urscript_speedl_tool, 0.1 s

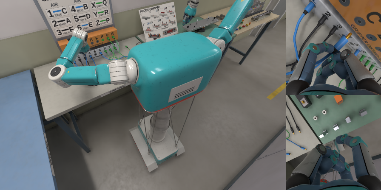R 335 481 1102, -14 98 13, 72 20 -66, 0, tips 0 18 95, 15 0 123, 0 -16 67, -15 0 123. L -430 609 890, -28 85 45, -46 -53 71, 0, tips 0 -18 95, 7 0 120, 0 16 67, -9 0 120. Base. Camera 1597, 1 78 62, 100 -1 0

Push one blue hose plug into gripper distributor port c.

speedl(in_tool([0.000, 0.000, 0.000, 0.00, 0.00, 0.00]), a=5) # right
rq_move(255) # right
set_thumb([0.000, 0.000, 0.000]) # right
set_index([0.000, 0.000, 0.000]) # right
set_middle([0.000, 0.000, 0.000]) # right
set_ring([0.000, 0.000, 0.000]) # right
speedl(in_tool([-0.006, 0.029, 0.012, 0.00, -0.05, 0.08]), a=5) # left
rq_move(255) # left
set_thumb([0.000, 0.000, 0.000]) # left
set_index([0.000, 0.000, 0.000]) # left
set_middle([0.000, 0.000, 0.000]) # left
set_ring([0.000, 0.000, 0.000]) # left
set_base([0.000, 0.000, 0.00])
